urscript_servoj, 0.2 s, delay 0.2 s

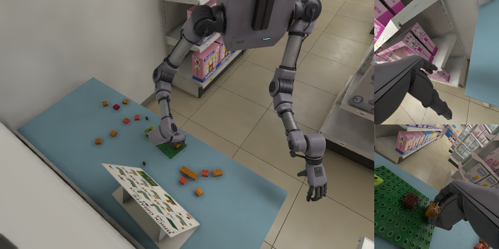R joints -9 36 93 69 -104 -122, 252 -403 44, 0 4 -100, -59 81 3, 28, tips 15 24 124, 22 67 126, 5 67 125, -12 43 56, -28 40 51. L joints 24 -15 66 -18 -54 8, 621 140 103, 0 0 -100, -100 0 0, 96, tips 15 12 123, 26 -105 124, 5 -106 125, -16 -106 122, -40 -102 103. Torso joints 548. Base. Camera 972 -408 1121, -61 6 -79, 14 99 -4
servoj([-0.1652, 0.6296, 1.6276, 1.2008, -1.8151, -2.1380]) # right
rq_move(181) # right
set_thumb([0.015, 0.024, 0.124]) # right
set_index([0.022, 0.067, 0.126]) # right
set_middle([0.005, 0.067, 0.125]) # right
set_ring([-0.012, 0.043, 0.056]) # right
set_little([-0.028, 0.040, 0.051]) # right
servoj([0.4221, -0.2638, 1.1439, -0.3211, -0.9377, 0.1345]) # left
rq_move(0) # left
set_thumb([0.015, 0.012, 0.123]) # left
set_index([0.026, -0.105, 0.124]) # left
set_middle([0.005, -0.106, 0.125]) # left
set_ring([-0.016, -0.106, 0.122]) # left
set_little([-0.040, -0.102, 0.103]) # left
set_torso([0.548])
set_base([0.000, 0.000, 0.0000])

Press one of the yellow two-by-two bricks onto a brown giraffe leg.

servoj([-0.1751, 0.6529, 1.6556, 1.2301, -1.8145, -2.1148]) # right
rq_move(161) # right
set_thumb([0.015, 0.020, 0.124]) # right
set_index([0.022, 0.074, 0.126]) # right
set_middle([0.005, 0.074, 0.125]) # right
set_ring([-0.012, 0.042, 0.056]) # right
set_little([-0.027, 0.039, 0.052]) # right
servoj([0.4221, -0.2648, 1.1428, -0.3218, -0.9366, 0.1352]) # left
set_base([0.000, 0.000, -0.0001])
